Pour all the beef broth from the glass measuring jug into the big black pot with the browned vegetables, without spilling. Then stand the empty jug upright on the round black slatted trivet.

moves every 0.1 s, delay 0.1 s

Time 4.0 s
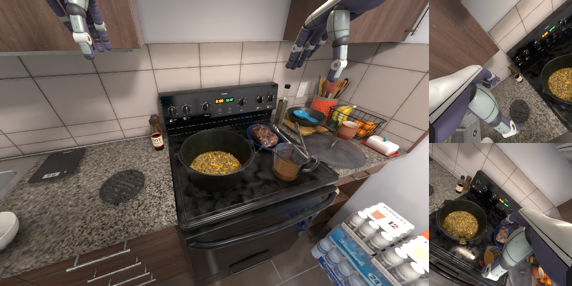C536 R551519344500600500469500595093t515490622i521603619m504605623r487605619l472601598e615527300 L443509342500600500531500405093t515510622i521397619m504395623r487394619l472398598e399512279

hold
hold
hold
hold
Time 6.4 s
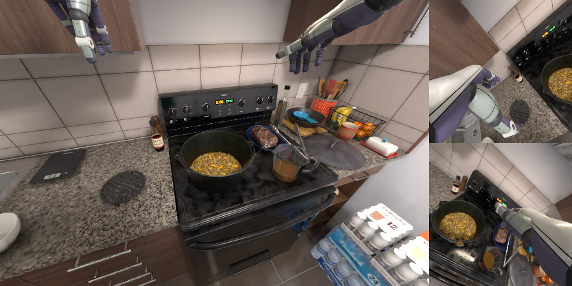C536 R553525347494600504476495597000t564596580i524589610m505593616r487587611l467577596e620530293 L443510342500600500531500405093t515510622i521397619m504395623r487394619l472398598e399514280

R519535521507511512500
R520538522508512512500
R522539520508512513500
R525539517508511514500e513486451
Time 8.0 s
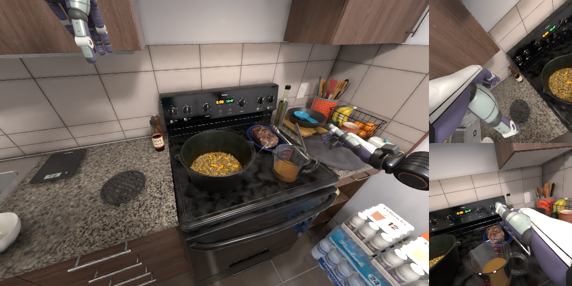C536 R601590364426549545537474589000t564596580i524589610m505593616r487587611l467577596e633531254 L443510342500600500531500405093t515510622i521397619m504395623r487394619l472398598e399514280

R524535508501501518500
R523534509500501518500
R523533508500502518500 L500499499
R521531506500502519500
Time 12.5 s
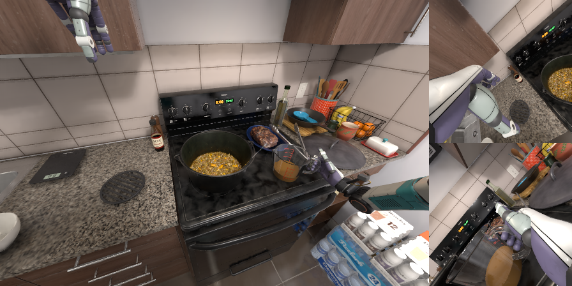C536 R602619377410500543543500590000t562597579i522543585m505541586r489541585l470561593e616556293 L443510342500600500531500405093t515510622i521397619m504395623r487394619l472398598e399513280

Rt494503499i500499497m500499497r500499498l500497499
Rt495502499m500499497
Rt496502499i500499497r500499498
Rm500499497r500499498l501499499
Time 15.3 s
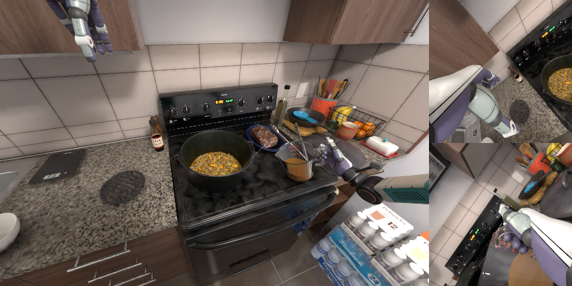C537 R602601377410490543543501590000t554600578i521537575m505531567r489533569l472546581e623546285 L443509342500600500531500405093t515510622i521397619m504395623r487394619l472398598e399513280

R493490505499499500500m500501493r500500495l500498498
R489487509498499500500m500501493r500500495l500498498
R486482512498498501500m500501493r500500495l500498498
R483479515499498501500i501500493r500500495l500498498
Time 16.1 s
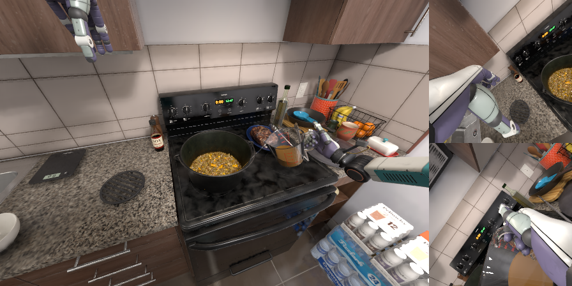C537 R588586390408493538538503592000t554600578i521537575m505528559r489529563l472542576e623542286 L443509342500600500531500405093t515510622i521397619m504395623r487394619l472398598e399513280

R471467519500497498500r500500495l500499498
R471466518500497498500r500501495l500499498
R470467517500498498500r500501495l500499498
R469467515500498497500r500501495l500499498
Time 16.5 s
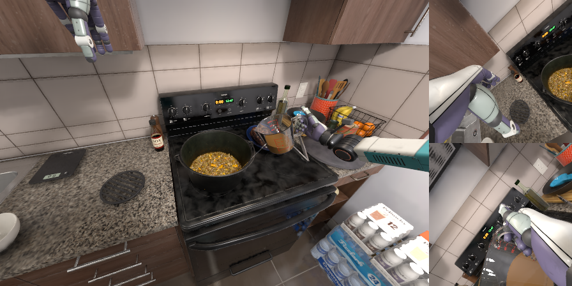C537 R576573398406497534534501594000t554600578i521537575m505527557r489528560l472541574e622540288 L443509342500600500531500405093t515510622i521397619m504395623r487394619l472398598e399513280

R467468514500497497500r500501495l500499498
R465470512500497496500r500501495l500499498
R463472510500497495500r500501495l500499498
R460476507500497495500r499501495l500499498
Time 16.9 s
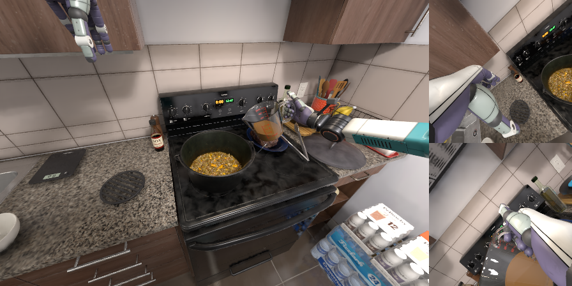C537 R560562404405504530530498595000t554600578i521537575m505527557r489527557l472539571e620538292 L443510342500600500531500405093t515510622i521397619m504395623r487394619l472398598e399513280

R458480506500496494500r499501495l500499498
R457487504500496491500i501500493r499501495l500499498
R458492503501496489500r500501495l500499498
R461497499501496487500r500501495l500499498
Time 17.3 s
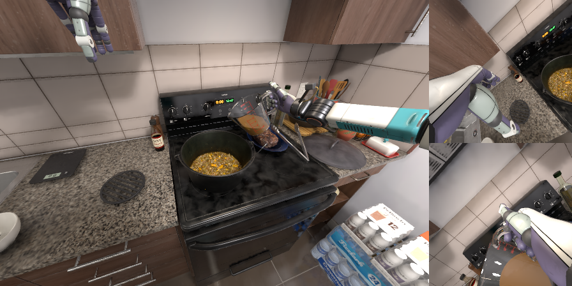C537 R542557407404516524523494597000t554600578i521537575m505527557r489525554l472538569e615536299 L443510342500600500531500405093t515510622i521397619m504395623r487394619l472398598e399513280

R467499496501498487500i501500493r500502495l500499498
R476501495501499487500r500502495l500499497
R483502494501500488500r500502495
R489501494501501490500i501500493
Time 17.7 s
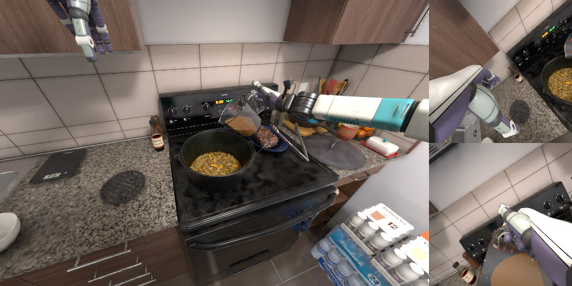C537 R531559406409534523520488597000t554600578i521536574m505527557r489525550l473537568e612533303 L443510342500600500531500405093t515510622i521397619m504395623r487394619l472398598e399513280

R491501494501501491500l500499497
R492499495501501492500
R492499495500501492500i500500493
R492499495500500491500l500500497e498493502
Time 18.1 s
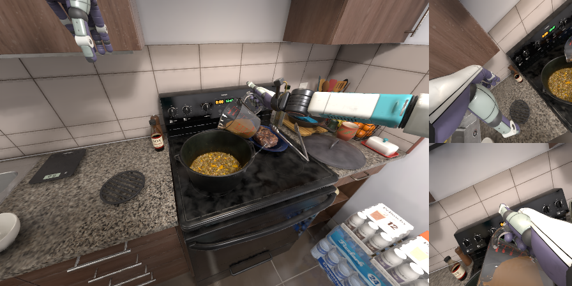C537 R527560404414545525520484597000t554600578i521536573m505527557r489525549l473535567e611530304 L443510342500600500531500405093t515510622i521397619m504395623r487394619l472398598e399513280

R492499495500500491500l500500497e497495503
R492500495500500491500i501500493e496493504
R493498496501501491500l500500497e496489503
R493499495500500491500e495489504
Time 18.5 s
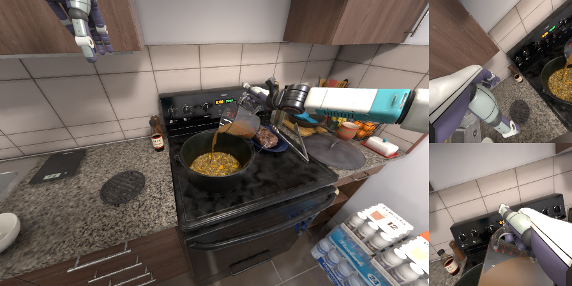C537 R524561403421555526518480596000t554600578i521535571m505527557r489525549l473535566e610528305 L443510342500600500531500405093t515510622i521397619m504395623r487394619l472398598e399513280

R493499496500500491500i501500494l500500497e495490504
R494499497500500491500e495489504
R494499497501500491500i501500494l500500497e494491505
R493499497501500491500e494492505
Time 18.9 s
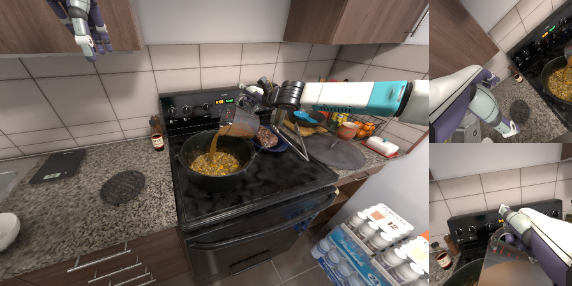C537 R522562403428564527515477596000t554600578i521534569m505527557r489525549l473534565e608525307 L443509342500600500531500405093t515510622i521397619m504395623r487394619l472398598e399513280

R493499497500499491500i501500494l500500497e493489505
R493498497500499491500e493489505
R495498497500499491500i501500494l500500497e493491505
R494497497500499491500e492488505
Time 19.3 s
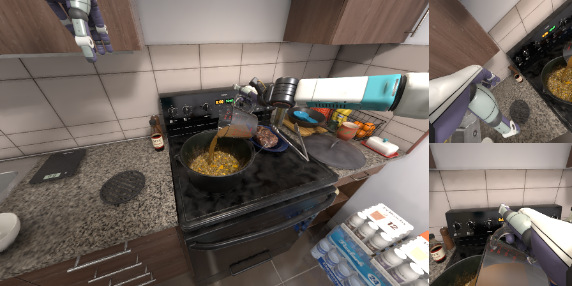C537 R519563402436572527511474596000t554600578i521533568m505527557r489525549l473533564e605522309 L443510342500600500531500405093t515510622i521397619m504395623r487394619l472398598e399513280

R494498497500499491500i501500494l500500497e492489505
R494497497501499491500e492490505
R494496497501499491500i501500494e491488505
R493496498501499491500l499500497e491489505 L499500499
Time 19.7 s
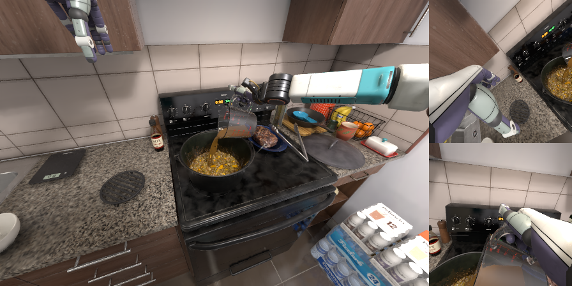C536 R517563402445579527506472596000t554600578i521532566m505527557r489525549l474533563e602518311 L443510342500600500531500405093t515510622i521397619m504395623r487394619l472398598e399514280

R491497499500499491500i501500494e490491506
R491496499500499491500t501499500e489490506
R493496499501499491500t504498501i501501494l500500497e491493505
R494496498501498491500t507497501e491493505
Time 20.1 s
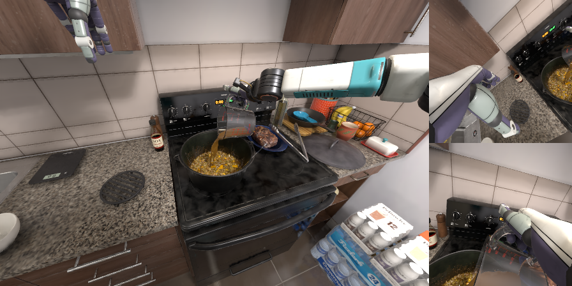C537 R514563402454584527501470595000t555600578i521532565m505527557r489525549l473532562e598516313 L443510342500600500531500405093t515510622i521397619m504395623r487394619l472398598e399513280

R494496497501498491500t508496501i501501494
R493495497501499491500t507497501 L500499499
R492496498501499491500l499500497
R491496498501498491500
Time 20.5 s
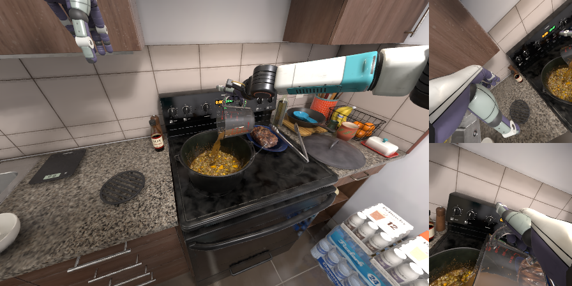C537 R511563402463588528496468595000t563596579i521531564m505527557r489525549l474532562e595514315 L443510342500600500531500405093t515510622i521397619m504395623r487394619l472398598e399514280

R492496498501498491500
R492495498501498491500
R492495498501498491500
R492495498501499491500
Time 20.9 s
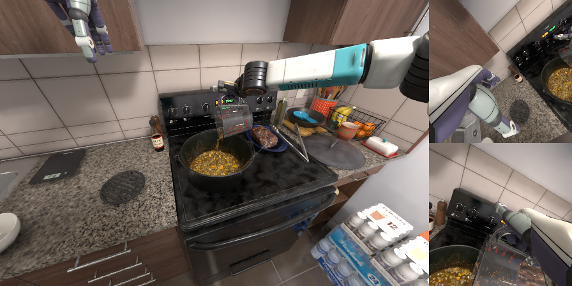C537 R507563402473592529488467594000t565596580i521531564m505527557r489525549l474532562e589510318 L443510342500600500531500405093t515510622i521397619m504395623r487394619l472398598e399514280

R493495498501499493500l499500497
R496496499500499495500
hold
hold
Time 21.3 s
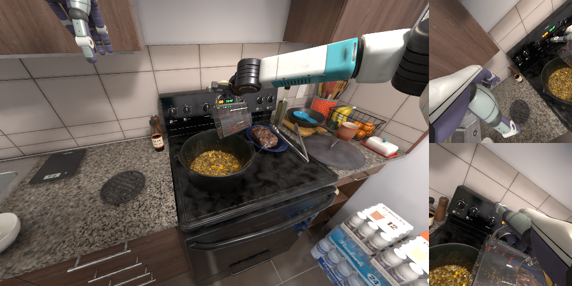C537 R506562402479593529485467593000t565596580i521531564m505527557r489525549l474532561e587508319 L443510342500600500531500405093t515510622i521397619m504395623r487394619l472398598e399514280

R500497498500500499500
hold
hold
hold
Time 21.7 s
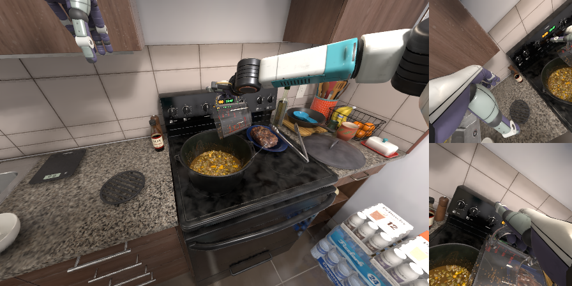C537 R506562402478593530486467593000t565596580i521531564m505527557r489525549l474532561e587509319 L443510342500600500531500405093t515510622i521397619m504395623r487394619l472398598e399514280

hold
R500496498
hold
hold
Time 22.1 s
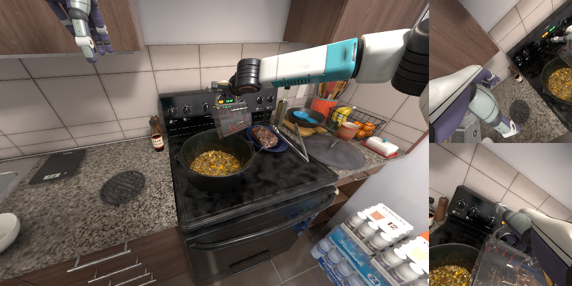C537 R506562402478593530486467593000t565596580i521531564m505527557r489525549l474532561e587509318 L443510342500600500531500405093t515510622i521397619m504395623r487394619l472398598e399514280

R500496497
L500499498
L500500500
hold
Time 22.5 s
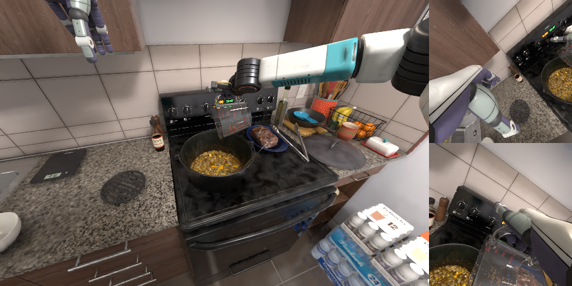C537 R506562402478593530486467593000t565596580i521531564m505527557r489525549l474532561e587509319 L443510342500600500531500405093t515510622i521397619m504395623r487394619l472398598e399514280

hold
hold
hold
hold
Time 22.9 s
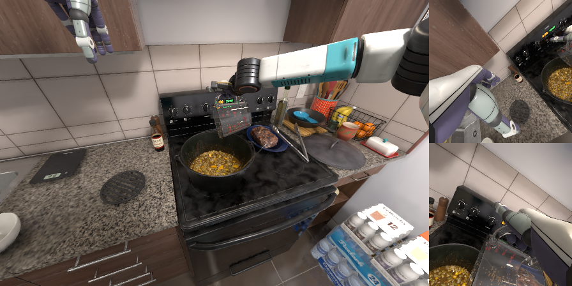C537 R506562402478593530486467593000t565596580i521531564m505527557r489525549l474532561e587509319 L443510342500600500531500405093t515510622i521397619m504395623r487394619l472398598e399514280

hold
hold
hold
hold
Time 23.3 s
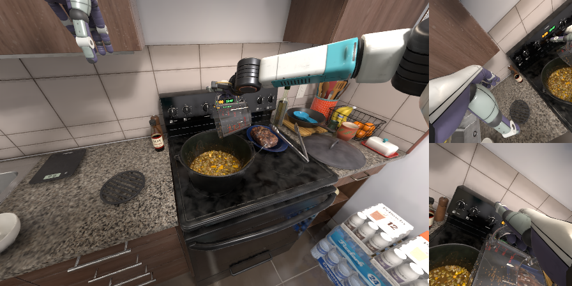C537 R506562402478593530486467593000t565596580i521531564m505527557r489525549l474532561e587509319 L443510342500600500531500405093t515510622i521397619m504395623r487394619l472398598e399514280

hold
hold
hold
hold
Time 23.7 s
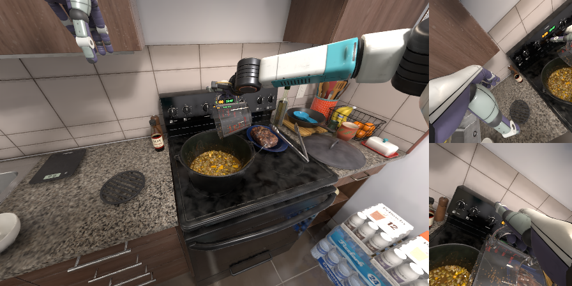C537 R506562402478593530486467593000t565596580i521531564m505527557r489525549l474532561e587509319 L443510342500600500531500405093t515510622i521397619m504395623r487394619l472398598e399514280

hold
hold
R500496497
L500499498
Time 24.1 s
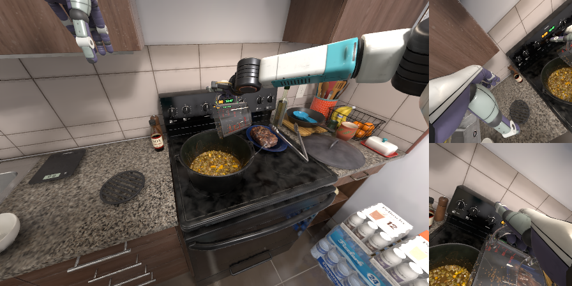C536 R506562402478593530486467593000t565596580i521531564m505527557r489525549l474532561e587509319 L443510342500600500531500405093t515510622i521397619m504395623r487394619l472398598e399514280

L499499499
L499499499
R500497498
hold
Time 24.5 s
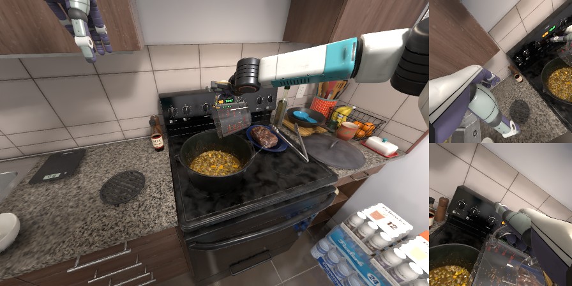C537 R505562402478593530485467593000t565596580i521531564m505527557r489525549l474532561e586509319 L443510342500600500531500405093t515510622i521397619m504395623r487394619l472398598e399514280

hold
R501497498
hold
hold
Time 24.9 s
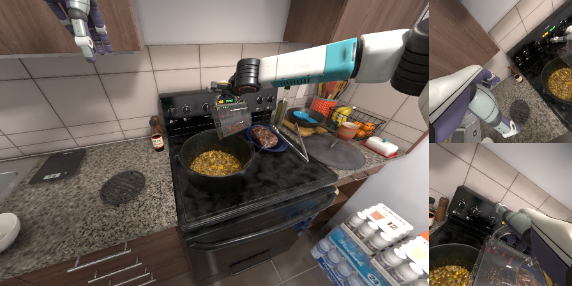C537 R505562402478593530486467593000t565596580i521531564m505527557r489525549l474532561e587509319 L443510342500600500531500405093t515510622i521397619m504395623r487394619l472398598e399514280

hold
L500500499
hold
hold
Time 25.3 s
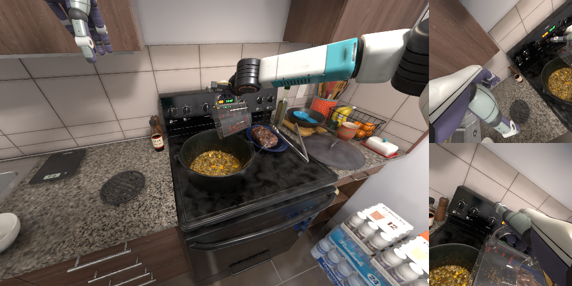C537 R505562402478593530486467593000t565596580i521531564m505527557r489525549l474532561e587509319 L443510342500600500531500405093t515510622i521397619m504395623r487394619l472398598e399514280

hold
hold
hold
hold
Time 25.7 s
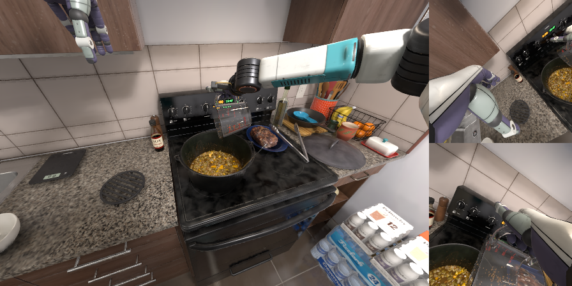C537 R505562401478593530486467593000t565596580i521531564m505527557r489525549l474532561e587509318 L443510342500600500531500405093t515510622i521397619m504395623r487394619l472398598e399514280

R500489499500498502500
R499482500501496506500
R500475502501494510500
R500471501499493513500
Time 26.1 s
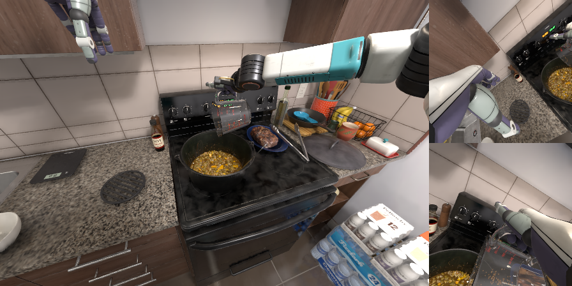C537 R505556402468590529484464592000t565596580i521531564m505527557r489525549l474532561e590510317 L443510342500600500531500405093t515510622i521397619m504395623r487394619l472398598e399514280

R498469499497493515500
R495471497496493516500
R493475496495494516500
R491477494493495517500e504500497
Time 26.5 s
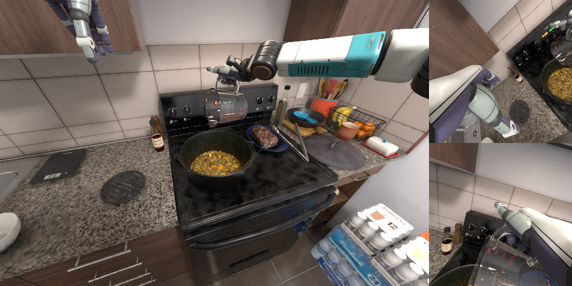C536 R502545402444580520484465592000t565596580i521531564m505527557r489525549l474532561e594510315 L443510342500600500531500405093t515510622i521397619m504395623r487394619l472398598e399514280

R488481492492495516500e502502499
R484484491492495516500e499504502
R477490491492494515500e495509506
R469496491492493514500i501501495l500500497e490519512
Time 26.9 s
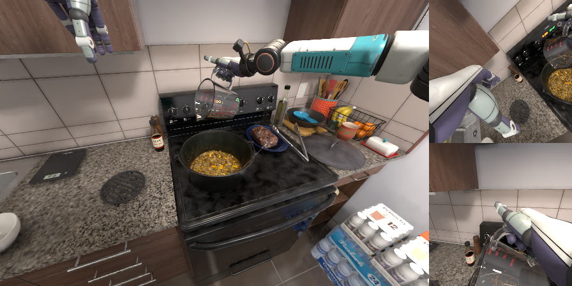C536 R494538398424565506484472595000t565596580i521531564m505527557r489525549l474531561e593513316 L443510342500600500531500405093t515510622i521397619m504395623r487394619l472398598e399514280

R460505492492492513500e483527517
R453513493492492513500e476532520
R451517494492494512500l499500497e472529519
R450518494493496510500e467524518
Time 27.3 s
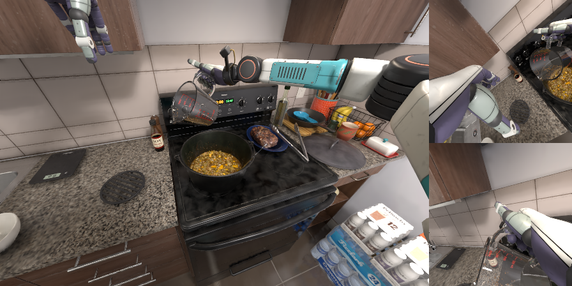C537 R474544395413549491478479595000t565596580i521531563m505527557r489525549l474531559e584526324 L443510342500600500531500405093t515510622i521397619m504395623r487394619l472398598e399514280

R450518493494497508500e465516515 L500499498
R450517493494499507500e462509515
R450512493495501507500e460499512
R448513493496501505500l500500497e456495510 Le499501500
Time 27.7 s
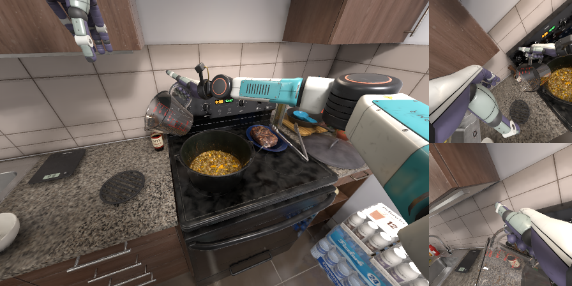C536 R451551393408537485478484596000t565596580i521531563m505527557r489525549l473530559e567531330 L443509342500600500531500405093t515510622i521397619m504395623r487394619l472398598e399513280

R446509494496501505500e451493508 Le499500500
R445507494496502505500e449493505
R442509495495504505500e441495503
R443511493495504506500l499500497e442500499
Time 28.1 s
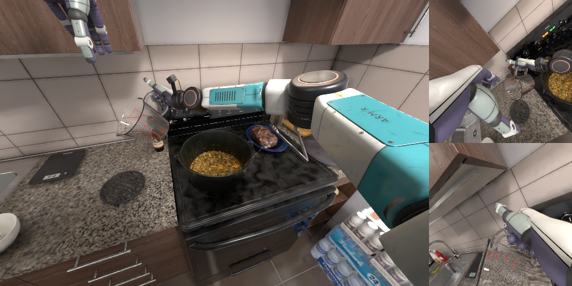C537 R427556390405528485481488597000t565596580i521531564m505527557r489525549l474530558e545531332 L443510342500600500531500405093t515510622i521397619m504395623r487394619l472398598e399514280

R450515494495505508500e448510495
R454522491494506510500e448522492
R464530491492509512500e456533489 L503498498
R472539491491510514500e463541486
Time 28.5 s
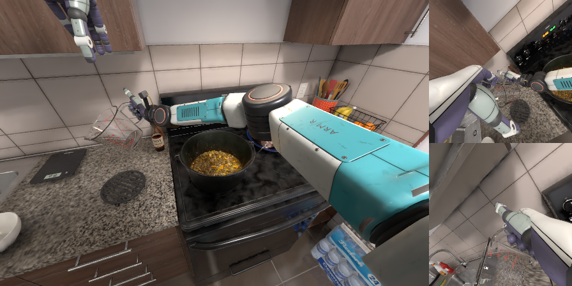C536 R407566388401513492491494599000t565596580i521531564m505527557r489525549l474529557e525542329 L443510342500600500531500405093t515510622i521397619m504395623r487394619l472398598e399514280

R483544490492511514500l500500497e471544485
R492543485494512513500e479543483
R499539481495515512500e484538483
R503535477497517510500l499500497e488538482
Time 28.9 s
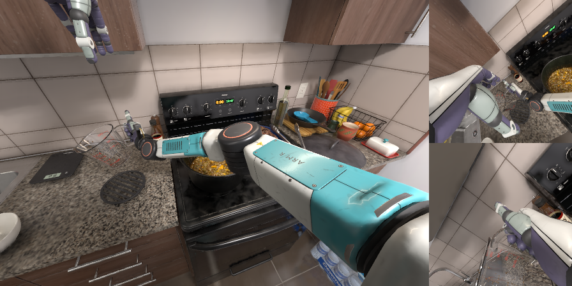C536 R402584382401493510509503600000t565596580i520531564m505527557r489525549l474529555e515560322 L443510342500600500531500405093t515510622i521397619m504395623r487394619l472398598e399514280

R505530475498518506500t497501500e493541481
R507523474498518503500t496502500e496540479
R509516474499517502500t496502499l499500497e496534480
R510511476500516501500t496502499e495526482
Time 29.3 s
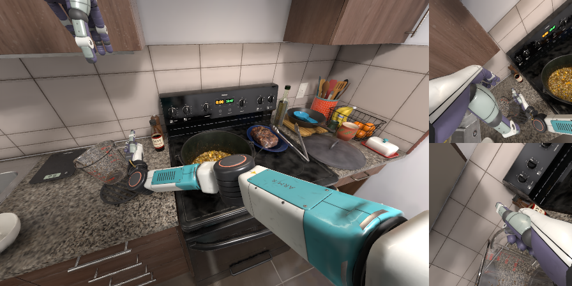C536 R405596372407489535535505593000t561597579i520531564m505527557r489525549l474528554e513576313 L443510342500600500531500405093t515510622i521397619m504395623r487394619l472398598e399514280

R508506482499512500500t496502499
R505503487499508500500t496502499
Rt496501499l499500497
R501498497499501501500
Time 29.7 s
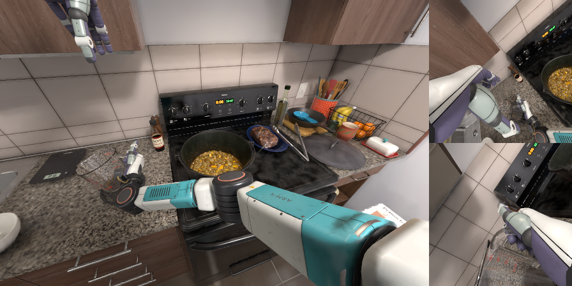C537 R408599367412490547547504588000t557599578i520531564m505527557r489525549l474528554e512581309 L443510342500600500531500405093t515510622i521397619m504395623r487394619l472398598e400514280

L501499499
R501497499499500502500t499500500
R500498499499500503500 L501499499
R498498499
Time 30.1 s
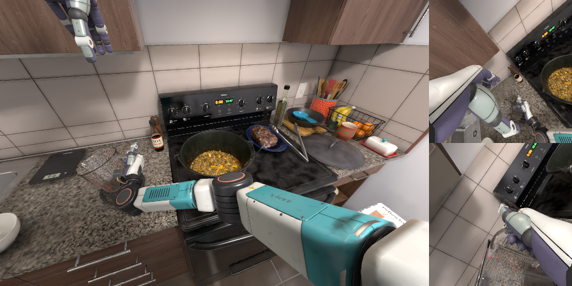C536 R408598367413489548548505588000t555600578i520531564m505527557r489525549l474528553e512581309 L443510342500600500531500405093t515510622i521397619m504395623r487394619l472398598e399514280

hold
R500497500 L501499498
R500499502
R499501504
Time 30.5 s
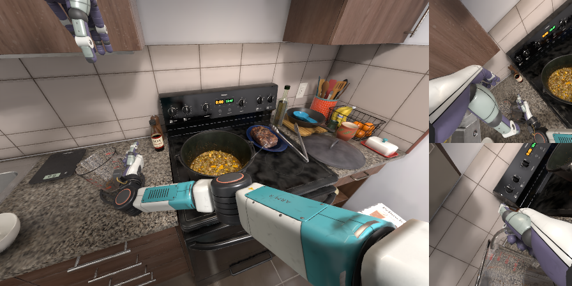C536 R408599368413489548548505588000t554600578i520531564m505527557r489525549l474528553e511581308 L443510342500600500531500405093t515510622i521397619m504395623r487394619l472398598e399514280

R499504507
R499505508
R499506506
R499507504 L501499499
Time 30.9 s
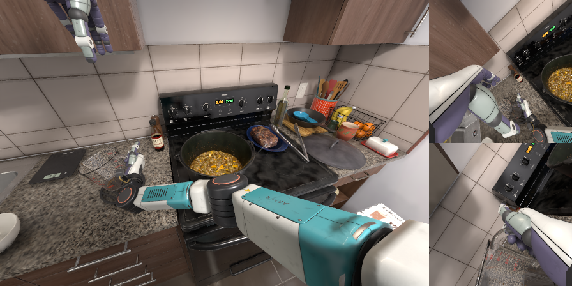C537 R407601371413489548548505588000t554600578i520531564m505527557r489525549l474528553e508581307 L443510342500600500531500405093t515510622i521397619m504395623r487394619l472398598e400514280

R500508502499500502500
R503507501
R507507500
R509507499499500502500
